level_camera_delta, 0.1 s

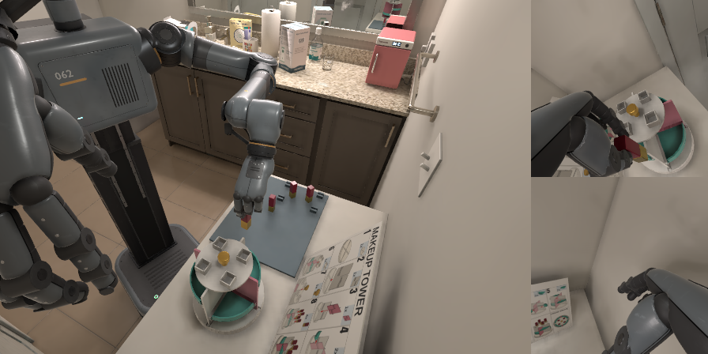R -141 191 153, 15 97 18, 24 14 -96, 96, tips 17 -13 122, 29 106 123, 6 107 125, -18 107 121. L -30 502 431, -1 100 0, 22 0 97, 6, tips 16 -29 124, 25 -59 125, 6 -45 63, -14 -42 56. Camera 769, 2 68 74, 100 -3 0

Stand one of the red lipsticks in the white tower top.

R500500500500500500500 L486471442500501500494t502489497i499510496m500500500r500501500
